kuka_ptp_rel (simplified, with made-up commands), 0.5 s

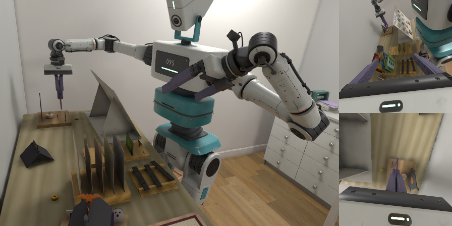R joints 109 80 -111 85 -82 87 -70, 427 -519 977, 2 8 -100, 96 -27 -1, 3. L joints 16 76 22 116 136 -94 121, 323 258 1204, 9 -79 -61, -96 9 -26, 128. Torso joints 404. Base. Camera 830 729 1398, -65 -67 -36, -74 67 10

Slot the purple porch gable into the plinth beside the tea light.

R: PTP_REL {A1 -4.97, A2 -2.18, A3 -5.99, A4 -11.55, A5 3.73, A6 -9.37, A7 -11.31}
R: GRIP(0.0)
L: PTP_REL {A1 -0.06, A2 -0.11, A3 0.14, A4 0.08, A5 -0.05, A6 -0.06, A7 0.08}
